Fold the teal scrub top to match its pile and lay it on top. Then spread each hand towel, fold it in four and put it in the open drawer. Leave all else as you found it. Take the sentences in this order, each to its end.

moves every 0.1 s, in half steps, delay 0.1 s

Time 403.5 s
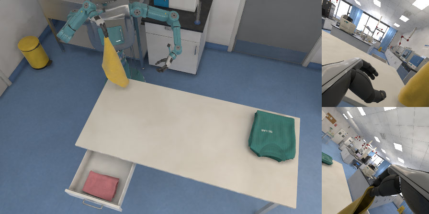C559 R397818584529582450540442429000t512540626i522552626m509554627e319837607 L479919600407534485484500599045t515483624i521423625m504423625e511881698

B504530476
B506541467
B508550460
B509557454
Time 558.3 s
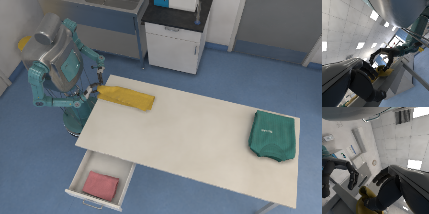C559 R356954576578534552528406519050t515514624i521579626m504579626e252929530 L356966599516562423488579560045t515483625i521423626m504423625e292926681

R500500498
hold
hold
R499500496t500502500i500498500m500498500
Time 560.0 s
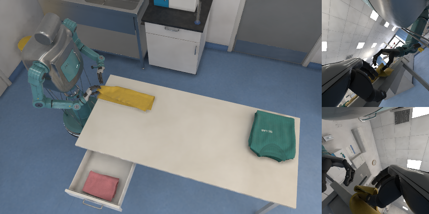C559 R356955571578534552528406519032t516524624i521571626m504570626e252929527 L356966599516562423488579560045t515483625i521423626m504423625e292926681

R491492496
R488488493
R486486491
R488482493
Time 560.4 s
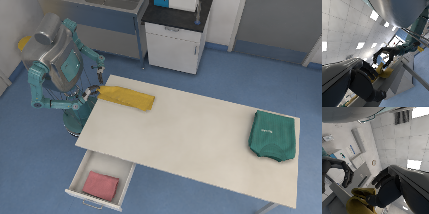C559 R354953570578534552528406519032t516524624i521571626m504570626e250928526 L356966599516562423488579560045t515483625i521423626m504423625e292926681

R490484494
R493490496
R498496499
hold
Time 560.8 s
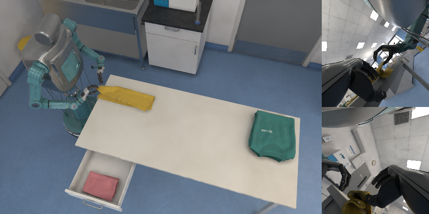C559 R352950569578534552529406519032t516524624i521571626m504570626e247927525 L356966599516562423488579560045t515483625i521423626m504423625e292926681

hold
hold
R505502511
R509502521
R510500526
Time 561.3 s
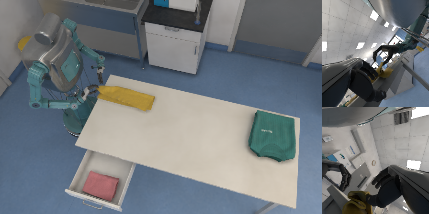C559 R353950571578534552528406519032t516524624i521571626m504570626e248927526 L356966599516562423488579560045t515483625i521423626m504423625e292926681

R510496526
R509494522
R508494517
hold
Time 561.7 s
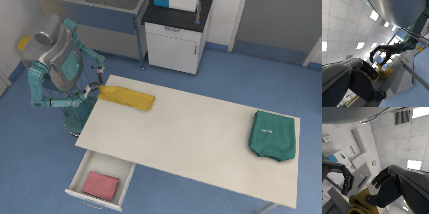C559 R355949576578534552528406519032t516524624i521571626m504570626e249928528 L356966599516562423488579560045t515483625i521423626m504423625e292926681

R502500501
hold
R500500500
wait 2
R502500500497488503500 L500500502
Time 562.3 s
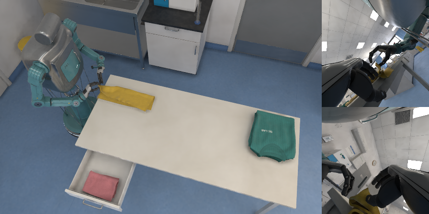C559 R355949576578534552528406519032t516524624i521571626m504570626e250928528 L356966599516562423488579560045t515483625i521423626m504423625e292926681

R504500501496476507500 L501500504
R506498499493470512500 L499500504
R504498501491470516500 L499500504
R505498503490472519500 L499500506
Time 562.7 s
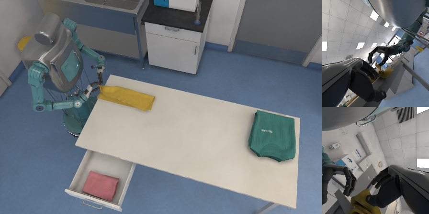C559 R356949576567541562530409528032t516524624i521571626m504570626e255928518 L356966599516562423488579560045t515483625i521423626m504423625e292926681

R507500503489476523500 L500500508
R509498502487478525500 L500500508
R509498502486482528500 L500500508
R509500504484486530500 L498500509
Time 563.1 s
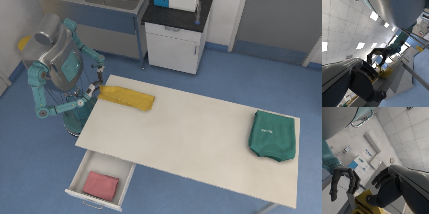C559 R357950577544558568541419542032t516524624i521571626m504570626e269922498 L356966601516561423488579560045t515483625i521423626m504423625e292926682

R509500504482490531500 L498500511
R510500506482492531500 L498500511
R508500506482492531500 L498500509
R507500504482494531500 L498500509
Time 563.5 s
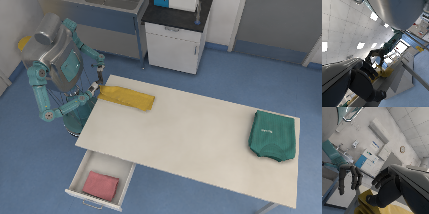C559 R358951578528573563553434553032t516524624i521570626m504570626e283914487 L355966603516562423488579560045t515483625i521423626m504423625e291925683

R507502504482496531500 L500500510
R507504504480496529500 L500500510
R505504505480494527500 L500500508
R506504501480496527500 L498500509
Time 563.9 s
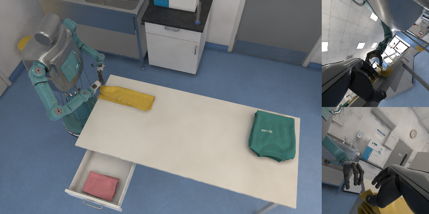C559 R358951579509584553563454562032t516524624i521570626m504570626e307895480 L355966605516561423488579560045t515483625i521423626m504423625e291925683

R506506501481498525500 L498500509
R505504503483498522500 L499500506
R505504503486498520500 L499500506
R505502503489498515500
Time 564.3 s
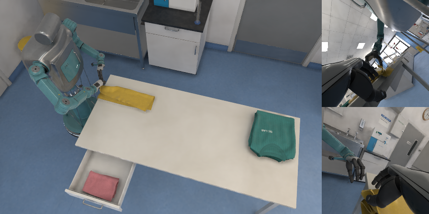C559 R359953579492591541569475568032t516524624i521570626m504570626e328875486 L355966607516561423488579560045t515483625i521423626m504423625e290924684

R502502501491498512500 L499500504
hold
hold
hold
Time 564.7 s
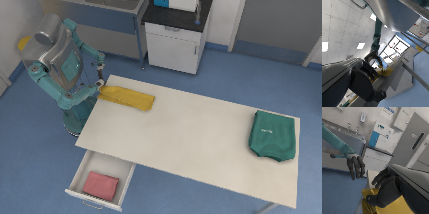C559 R359953579486592538570482569032t516524624i521570626m504570626e332871489 L355966607516562423488579560045t515483625i521423626m504423625e290924685

R500500500500500500500
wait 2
R498502500497498503500t500502500i500497500m500497500
R498502500495498505500t500504500i500494500m500494500
R498502500492496508500
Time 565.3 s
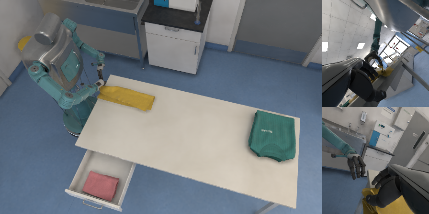C559 R359954579485592536569484570029t516525624i521569626m504569626e333870490 L355966607516562423488579560045t515483625i521423626m504423625e290924685

R498504499490496509500t499504500i500494500m500494500
R498502499490494509500t499504500i500494500m500494500
R497502497490494509500t500504500i500494500m500494500
R497504497490494509500t500504500i500494500m500494500
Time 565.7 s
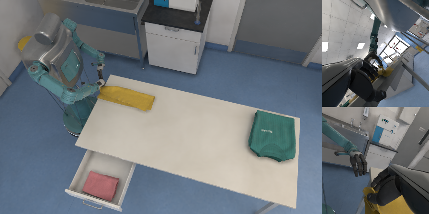C559 R358954578477593528567494574015t515530624i521560626m504560626e339862496 L355966607516562423488579560045t515483625i521423626m504423625e290924685

R497504497490496509500t500504500i500494499m500494499
R497502497492496508500t500504500i500494499m500494499
R497502497493496506500t500504500i500494500m500494500
R496502499495498505500t500504500m500495500
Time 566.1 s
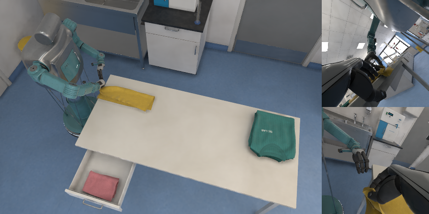C559 R357955577472593522565502576004t515535624i521554625m504553625e342857502 L355966607516562423488579560045t515483625i521423626m504423625e290924685

R498500499495498503500t500505500i500495500m500495500
Rt500505500i500494499m500495500
Rt500507499
Rt500504499i499497499m501497499
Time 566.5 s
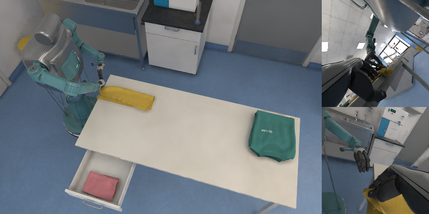C559 R357955577470593519564505576000t515535625i522551626m504550627e343855504 L355966607516562423488579560045t515483625i521423626m504423625e290924685

Rt501518494i498489496m501493496
Rt503531487i497481491m501488493
Rt505538481i497475487m501486492
hold
Ri497479488
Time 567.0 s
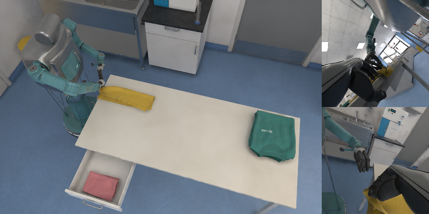C559 R357955577470593519564505576000t516538625i521546624m507548626e343855504 L355966607516562423488579560045t515483625i521423626m504423625e290924685

hold
hold
hold
R500488500503502497500
R502476500504504493500
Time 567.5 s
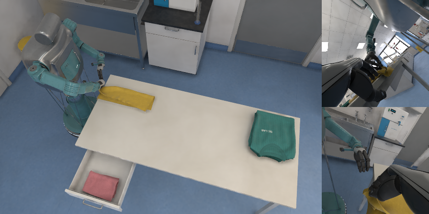C559 R357955577470593519564505576000t514539625i521546624m505547625e343855504 L355966607516562423488579560045t515483625i521423626m504423625e290924685

R504470501504504489500
R505470503504504489500
R507470504506502490500
R509468504506502488500
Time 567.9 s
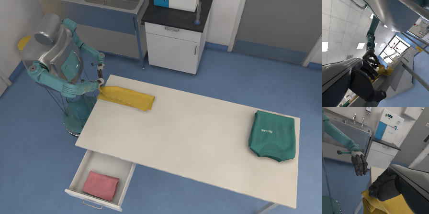C559 R358949578477595523567498575000t514539625i521545624m505547625e341853500 L355966607516562423488579560045t515483625i521423626m504423625e290924685

R510462506505504487500e491482488
R512458509505506485500e491480490
R516456515507504484500
R519456518506504482500
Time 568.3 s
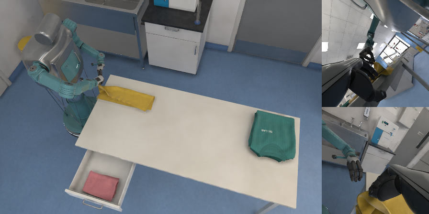C559 R360942579486595527568489573000t514539625i521545624m505547625e338850496 L355966607516562423488579560045t515483625i521423626m504423625e290924685

R519462520506504482500
R520468524506504482500
R518478527505504485500
R518486527505502487500
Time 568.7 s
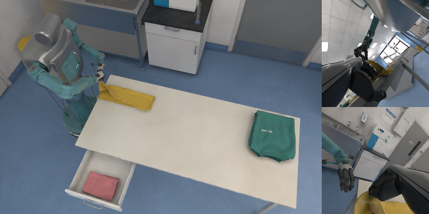C559 R365933584501595532568476570000t514539625i521545624m505547625e338849496 L355966607516562423488579560045t515483625i521423626m504423625e290924685

R519490530505502487500
R522492532505502487500
R518494533505502487500
R515498529507502486500e509526514
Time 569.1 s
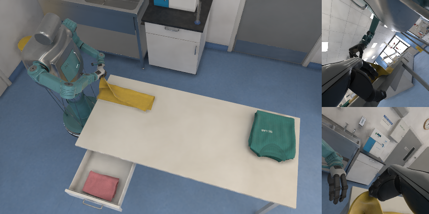C559 R370931591510593535566468568000t514538625i521545624m505547625e340854498 L355966607516562423488579560045t515483625i521423626m504423625e290924685

R514502525507502488500e507530513
R512508524506502490500e507534511
R510516524504502491500t506536481
R509524522504502491500
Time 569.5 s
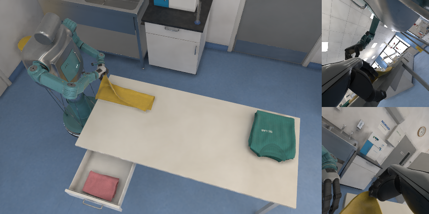C559 R373932596518591538564460565000t514538625i521544624m505547625e342860501 L355966607516561423488579560045t515483625i521423626m504423625e290924685

R506530519506502490500
R506532517506500490500
R502522510
hold
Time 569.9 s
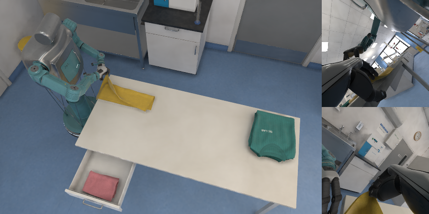C559 R374937600524588541562453563000t514538625i521545624m505547625e341871502 L355966607516562423488579560045t515483625i521423626m504423625e290924685

hold
hold
hold
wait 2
R493484489502500500500
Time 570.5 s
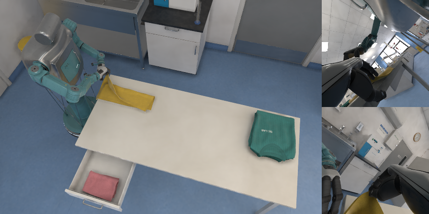C559 R374938601524588541562453563000t514538625i521545624m505547625e341871502 L355966607516562423488579560045t515483625i521423626m504423625e290924685

R487470478504498499500
R485466473506498499500
R485470471506498501500
R483478471506498501500e475492461
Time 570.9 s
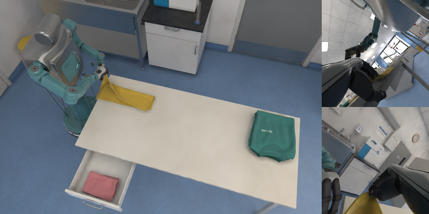C559 R372932596524586544561451563000t514538625i521544624m505547625e337868495 L355966607516561423488579560045t515483625i521423626m504423625e290924685

R483486469506496499500e471500462
R482496467507496496500e464514459
R482500465507496496500e457522457
R481504463508496498500e451530456
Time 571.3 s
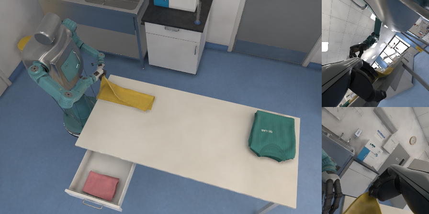C559 R368930590524584549559447562000t514538625i521544623m505547625e330870486 L355966607516562423488579560045t515483625i521423626m504423625e290924685

R481502463508496498500e445532457
R481504463507496496500
R481504463507498496500
R481510463509500494500
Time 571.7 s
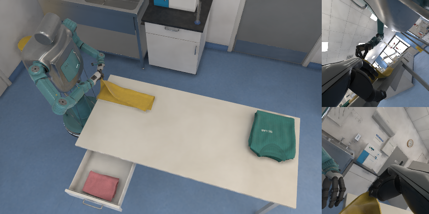C559 R364930582524581554556443560000t514538625i521544623m505547625e318877478 L355966607516562423488579560045t515483625i521423626m504423625e290924685

R482512465510500491500
R484514473508500490500
R487514480506500492500
R488510491507500494500
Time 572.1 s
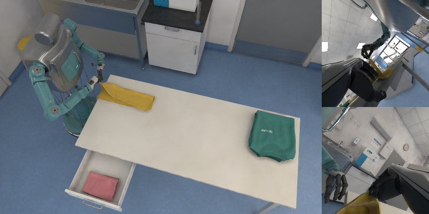C559 R361932576529576558552436557000t514538625i521544623m505547625e301890474 L355966607516562423488579560045t515483625i521423626m504423625e290924685

R489514486505502495500
R490518484504502493500e394596537
R489522478505502495500e387596553
R488522476505502495500e406570548
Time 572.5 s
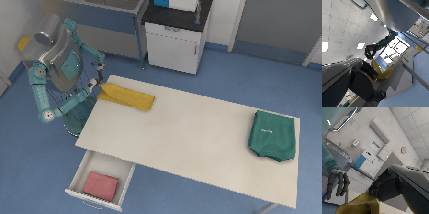C559 R359936573532573561550433555000t513538625i521544623m505547625e281907480 L355966607516562423488579560045t515483625i521423626m504423625e290924685

R488522476506504490500e424548544
R486528476507506488500
R482532475509506486500
R480536476509506486500
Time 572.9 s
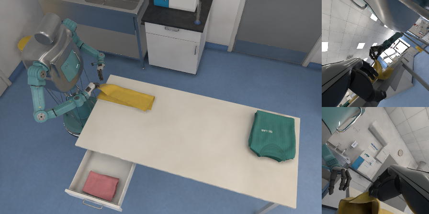C559 R356940568537569563547428551000t513538625i521544623m505546625e270914487 L355966607516562423488579560045t515483625i521423626m504423625e290924685

R482538477507508486500
R485536481507508486500
R486534483507506486500
R488532484506506488500
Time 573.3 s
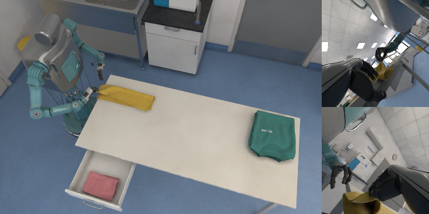C559 R352948563548559565541420543000t513538625i521544623m505546625e256921502 L355966607516562423488579560045t515483625i521423626m504423625e290924685

R491530486504506491500
R491528488504506491500
R491526490504508491500
R492524494504508489500
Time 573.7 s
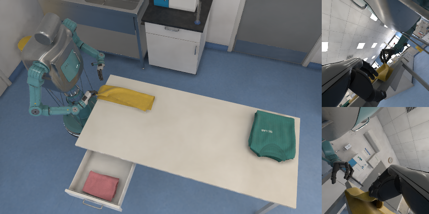C559 R351954560555553564537415539000t513539625i521544623m505546625e252924509 L355966607516562423488579560045t515483625i521423626m504423625e290924685

R495518495
R497510497
hold
hold
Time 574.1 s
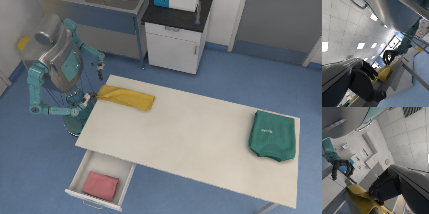C559 R350957559559550563534414537000t513539625i521544623m505546625e252925512 L355966607516562423488579560045t515483625i521423626m504423625e290924685

hold
hold
R500500502
hold
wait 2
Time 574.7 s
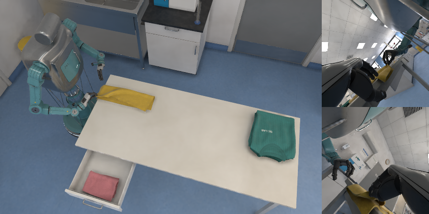C559 R350957559559550563535414537000t513539625i521544623m505546625e252925512 L355966607516562423488579560045t515483625i521423626m504423625e290924685

R493504496503502495500
R486510491506504492500
R483516490507504494500
R485518489507502494500
